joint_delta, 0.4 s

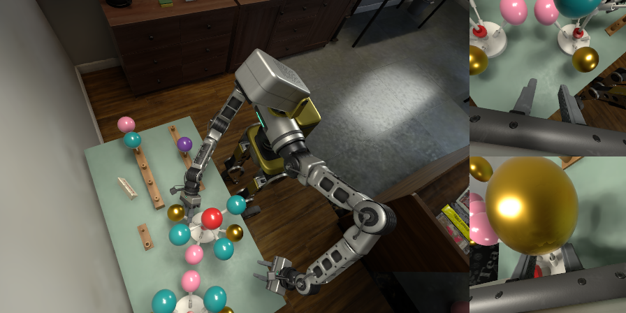R joints 28 -9 -50 66 33 -40 32, 471 201 85, 37 71 -60, 30 -70 -65, 36. L joints 13 127 -65 105 -2 42 71, 277 504 259, 41 -37 -84, -67 -74 0, 36. Torso joints 480. Base. Camera 508 417 1207, -29 -36 -89, -92 35 16

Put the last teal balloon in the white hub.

R448570511676449420552500 B500500500
